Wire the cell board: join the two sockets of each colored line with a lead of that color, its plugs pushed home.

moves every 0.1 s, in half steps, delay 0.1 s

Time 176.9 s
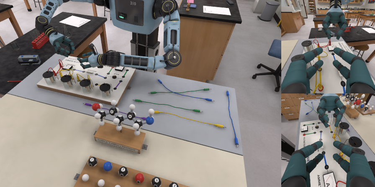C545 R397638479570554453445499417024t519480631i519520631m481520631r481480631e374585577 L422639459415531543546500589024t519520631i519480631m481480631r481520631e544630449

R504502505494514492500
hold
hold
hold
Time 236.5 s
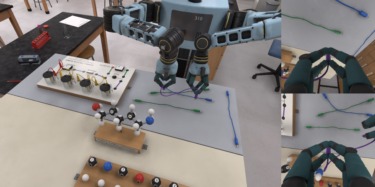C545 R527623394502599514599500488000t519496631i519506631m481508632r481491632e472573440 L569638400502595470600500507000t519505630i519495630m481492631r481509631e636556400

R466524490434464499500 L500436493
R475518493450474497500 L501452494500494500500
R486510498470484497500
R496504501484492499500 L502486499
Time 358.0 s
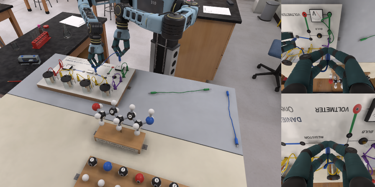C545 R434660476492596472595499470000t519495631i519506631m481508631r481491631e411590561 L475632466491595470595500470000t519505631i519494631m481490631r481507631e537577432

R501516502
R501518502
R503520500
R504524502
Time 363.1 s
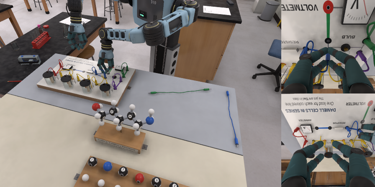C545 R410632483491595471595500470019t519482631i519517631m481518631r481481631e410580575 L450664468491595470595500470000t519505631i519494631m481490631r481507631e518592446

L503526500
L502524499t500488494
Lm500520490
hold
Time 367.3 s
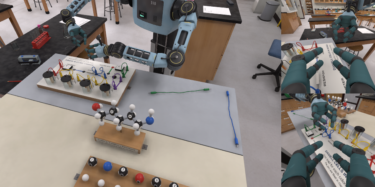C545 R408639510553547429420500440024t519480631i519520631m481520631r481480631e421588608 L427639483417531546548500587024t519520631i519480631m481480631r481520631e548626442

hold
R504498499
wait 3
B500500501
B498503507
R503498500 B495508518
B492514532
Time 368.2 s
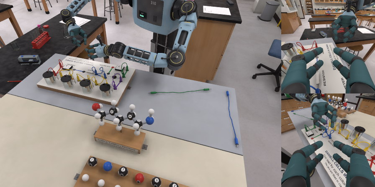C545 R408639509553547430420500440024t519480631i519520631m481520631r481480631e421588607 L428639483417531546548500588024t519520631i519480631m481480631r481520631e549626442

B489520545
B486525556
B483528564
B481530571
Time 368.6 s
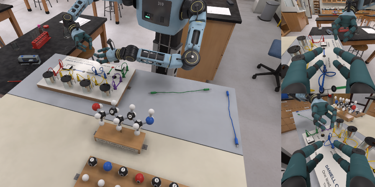C545 R423639492562547437429500430024t519480631i519520631m481520631r481480631e423588591 L446639468411531535537500593024t519520631i519480631m481480631r481520631e572626443

B480532575
B480532576
B480532575
B481531571
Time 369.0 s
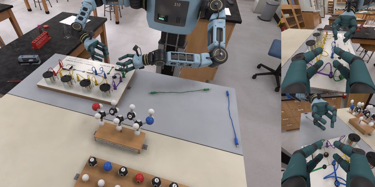C545 R453639467574547452446500416024t519480631i519520631m481520631r481480631e432588564 L480639449406531515515500599024t519520631i519480631m481480631r481520631e608626451

B483528565
B485524557
B488520546
B491515534
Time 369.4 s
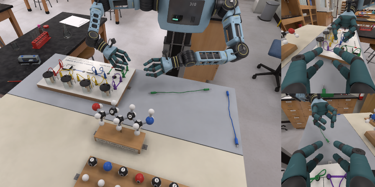C545 R485639450582547467463500407024t519480631i519520631m481520631r481480631e444588541 L515639438405531496496500600024t519520631i519480631m481480631r481520631e639626466

B495509521
hold
hold
hold
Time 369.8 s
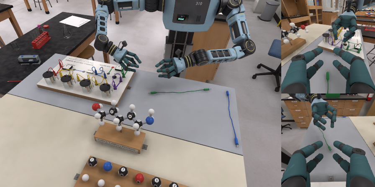C545 R497639446584547473470500405024t519480631i519520631m481520631r481480631e450588533 L528639436405531489489500599024t519520631i519480631m481480631r481520631e650626472

hold
hold
hold
hold
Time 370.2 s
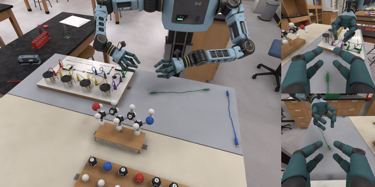C545 R496639446584547473470500405024t519480631i519520631m481520631r481480631e449588534 L527639436405531489489500599024t519520631i519480631m481480631r481520631e649626472

hold
L501502502
L504516502
L504538502
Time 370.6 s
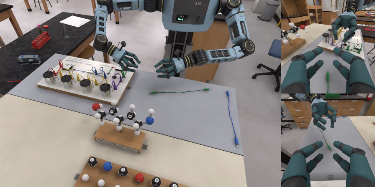C545 R496639446584547473470500405024t519480631i519520631m481520631r481480631e449588534 L527639436405531489489500599024t519520631i519480631m481480631r481520631e649626472

L506574501
L504606499500498500500
L504622499
L504620499
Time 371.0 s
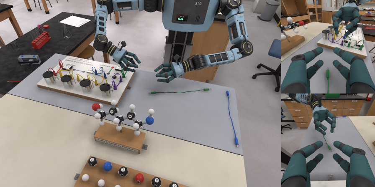C545 R496639446584547473470500405024t519480631i519520631m481520631r481480631e449588534 L527649436405531489489500599024t519520631i519480631m481480631r481520631e648629475

L504594502
L504566502
L504538502
hold
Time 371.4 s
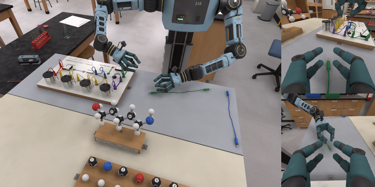C545 R496639446584547473470500405024t519480631i519520631m481520631r481480631e449588534 L527665436405531489488499599024t519520631i519480631m481480631r481520631e645636481

hold
hold
hold
hold
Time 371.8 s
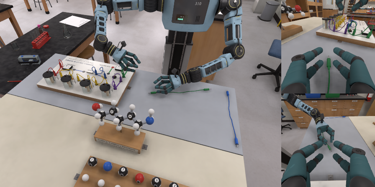C545 R496639446584547473470500405024t519480631i519520631m481520631r481480631e450588534 L527667435406531489488499599024t519520631i519480631m481480631r481520631e644637482

L501506504t500495500i500506500m500505500r500494500
L501518504500498500500t500496499i500506498m500506498r500494498
L500528507t500496500i500505500m500505500r500495500
L502536506497498500500t500496499i500507498m500507498r500493498
L501532504t500499501i500501501m500501501r500499501
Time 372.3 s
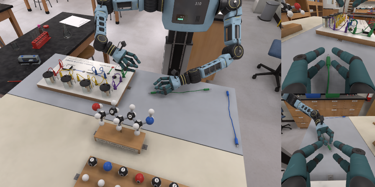C545 R496639446584547473470500405024t519480631i519520631m481520631r481480631e449588534 L527670436406531488487499599015t519516631i519485631m481485631r481515631e643638483

L502526503t500496499i500506498m500506498r500494498
L501514502t500500501i500498501m500498501r500502501
hold
hold
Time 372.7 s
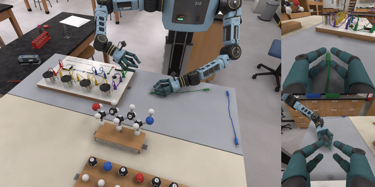C545 R496639446584547473470500405024t519480631i519520631m481520631r481480631e449588534 L527674436406531487487501599009t519513631i519488630m481488630r481512630e641640485

Lt500495500i500504501m500504501r500496501
Li500505500r500496500
Lt500494500i500505500m500505500r500495500
Lt500494500i500506500m500506500r500494500
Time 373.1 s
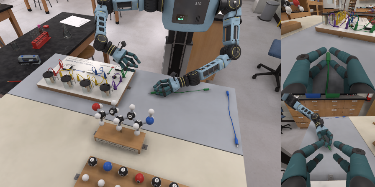C545 R496639446584547473470500405024t519480631i519520631m481520631r481480631e450588534 L527674436406531487487501599004t519510631i519490631m481489632r481511631e641640485

Li500505500m500502500r500499500
Lt500498499i500504499m500505498r500495498
Lt500496497i500507496m500510495r500491495
Lt500498498i500504497m500506497r500494497
Lt500494498i500508496m500510496r500490496
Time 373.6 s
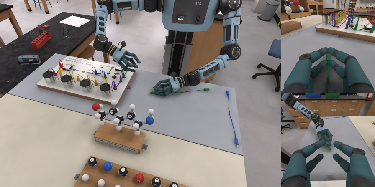C545 R496639446584547473470500405024t519480631i519520631m481520631r481480631e450588534 L527675436406531487487501599000t519506631i519493631m481491631r481510631e641640485

Lt500493497i500510496m500512495r500487495
Lt500492497i500511495m500514494r500486495
Lt500492496i500512494m500515493r500485493
L504492502t500491496i500514494m500516493r500484493
L505482504500502497500i500515493m500517492r500483492
L507464510502508489500t500490495i500516492m500518491r500482491
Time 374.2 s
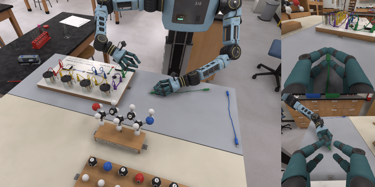C545 R496639446584547473470500405024t519480631i519520631m481520631r481480631e449588534 L527674436406531487487501599000t519505631i519494631m481492631r481509631e641640485

L510452517502518476500t500489494i500517491m500519490r500481490
L511446532502532459500t500488494i500518490m500521489r500480489
L515448544499544441500r500479489
L518452551494552428500
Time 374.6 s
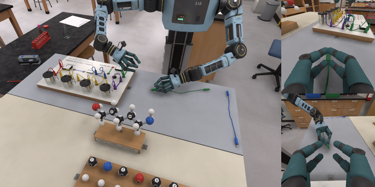C545 R496639446584547473470500405024t519480631i519520631m481520631r481480631e450588534 L528669439409541495495501600000t519505630i519494631m481492631r481509631e645633477

R504498502 L523456558488558419500
R511500502500498500500 L526464565482562419500
R526502501499496498500 L529472573476564421500
R560506501499492498500 L534484580469566424500
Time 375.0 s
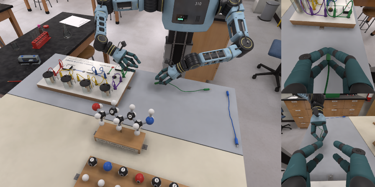C545 R496639446584547473470500405024t519480631i519520631m481520631r481480631e449588534 L531663448433573516525502597000t519505630i519494631m481492631r481509631e640617465

R596510499499486496500 L537492584464570427500
R632516497498480494500 L544500590459572434500
R655520495498476494500 L549504590453574440500
R670522494498474491500 L561506587450576450500
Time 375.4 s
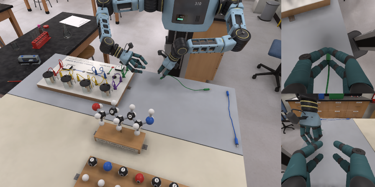C545 R508641446587545479476500403024t519480631i519520631m481520631r481480631e450590529 L537662461473595517558502581000t519505630i519494631m481492631r481509631e628605460

R677522494498472491500e531538400 L575506579451580457500
R680522494498472491500e542546395 L591504570452584466500
R681522496500472493500e555560395 L598504562453584473500
R680522494500472493500 L592504551459576481500
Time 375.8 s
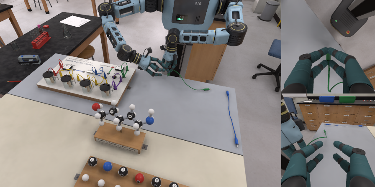C545 R535645445591541492491500400024t519480631i519520631m481520631r481480631e454596514 L548663473501600495587502549000t519505630i519494631m481492631r481509631e622596459

R680522494498474491500 L577502540468562487500
R680522494498474491500 L552500526480542493500
R680524494501474492500 L531500515489524496500
R678524493501474492500
